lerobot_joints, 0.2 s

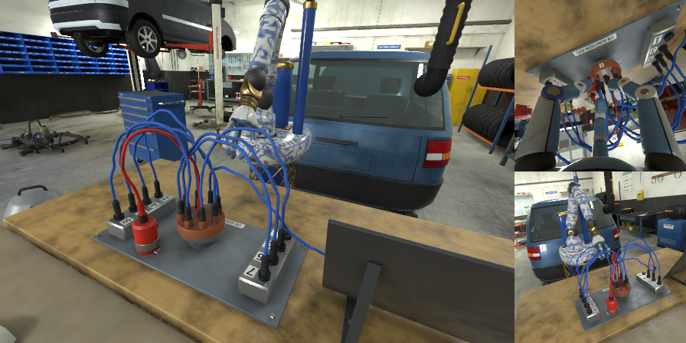R joints -69 12 -54 138 -44 0 25, 481 98 201, 58 2 -81, 64 61 47, 28, tips 0 -22 147, 19 11 147, -19 11 147. Torso joints 584. Base. Camera 1069 434 432, -84 -37 -39, -41 91 3
{"j1.pos": -69.0, "j2.pos": 11.9, "j3.pos": -53.7, "j4.pos": 138.5, "j5.pos": -44.2, "j6.pos": 0.3, "j7.pos": 25.1, "grip.pos": 20, "thumb_x.pos": 0.0, "thumb_y.pos": -22.0, "thumb_z.pos": 146.9, "index_x.pos": 19.1, "index_y.pos": 10.8, "index_z.pos": 146.8, "middle_x.pos": -19.2, "middle_y.pos": 11.1, "middle_z.pos": 146.7, "t1.pos": 584.0, "forward.pos": 0.0, "left.pos": 0.0, "turn_left.pos": 0.0}

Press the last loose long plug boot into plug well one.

{"j1.pos": -69.0, "j2.pos": 12.0, "j3.pos": -53.6, "j4.pos": 138.4, "j5.pos": -44.1, "j6.pos": 0.4, "j7.pos": 25.1, "grip.pos": 20, "thumb_x.pos": 0.0, "thumb_y.pos": -22.0, "thumb_z.pos": 147.0, "index_x.pos": 19.6, "index_y.pos": 10.8, "index_z.pos": 146.8, "middle_x.pos": -19.5, "middle_y.pos": 11.0, "middle_z.pos": 146.7, "t1.pos": 584.0, "forward.pos": 22.1, "left.pos": 43.1, "turn_left.pos": 0.1}
